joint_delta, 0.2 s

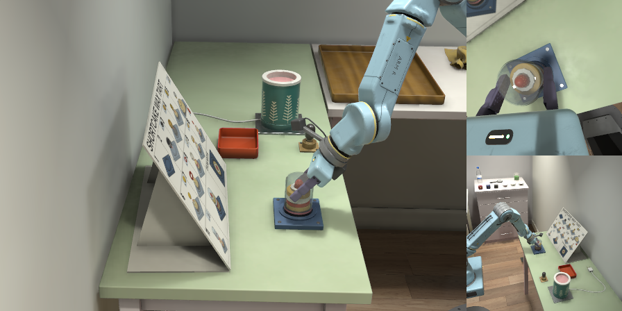R joints -7 45 25 108 89 -42 135, 629 179 68, 62 -12 -78, -22 -98 -2, 58. Torso joints 491. Camera 753 1462 782, 1 -89 -46, -100 -2 1

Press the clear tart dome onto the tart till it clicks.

R494524493489509497486494 T498
